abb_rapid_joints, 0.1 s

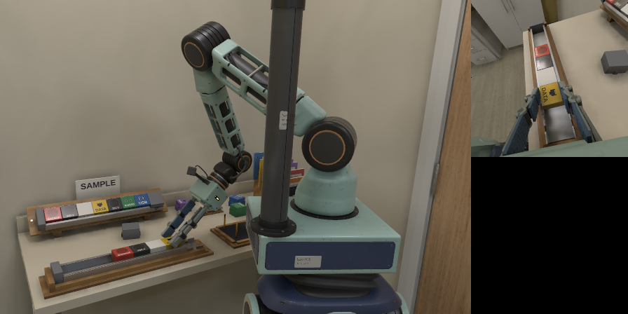R joints -65 53 -37 131 99 73 8, 231 347 884, -33 63 -70, 88 47 1, 41. Torso joints 417. Base. Camera -761 278 1349, 97 -9 -23, -8 -100 4
MoveAbsJ [-64.7,53.2,-36.8,131.1,99.2,73.4,7.8], vmax, fine, tool0;
g_MoveTo 41.1;
Set_torso [417.2];
Set_base [0.0,0.0,0.0];

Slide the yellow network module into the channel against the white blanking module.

g_MoveTo 62.3;
Set_base [-0.1,0.1,0.0];
